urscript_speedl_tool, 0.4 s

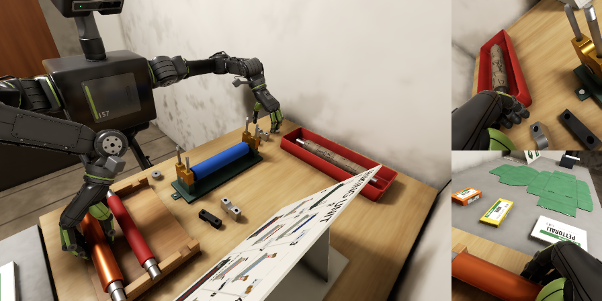R -264 458 259, 28 91 -32, -75 0 -66, 29, tips 15 24 124, 21 69 125, 4 67 125, -13 66 121, -27 68 109. L 167 441 769, -1 100 1, -71 -1 70, 74, tips 15 -2 124, 21 -91 125, 4 -91 125, -13 -92 122, -27 -92 108. Base. Camera 1321, 2 60 80, 100 -3 0

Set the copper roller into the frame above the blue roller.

speedl(in_tool([0.017, -0.002, -0.034, 0.01, 0.00, -0.01]), a=5) # right
rq_move(219) # right
set_thumb([0.002, 0.003, -0.002]) # right
set_index([0.000, 0.000, 0.000]) # right
set_middle([0.000, 0.000, 0.000]) # right
set_ring([0.000, 0.000, 0.000]) # right
set_little([0.000, 0.000, 0.000]) # right
speedl(in_tool([0.000, 0.000, 0.000, 0.00, 0.00, 0.00]), a=5) # left
rq_move(56) # left
set_thumb([0.000, 0.000, 0.000]) # left
set_index([0.000, 0.000, 0.000]) # left
set_middle([0.000, 0.000, 0.000]) # left
set_ring([0.000, 0.000, 0.000]) # left
set_little([0.000, 0.000, 0.000]) # left
set_base([0.000, 0.000, 0.000])
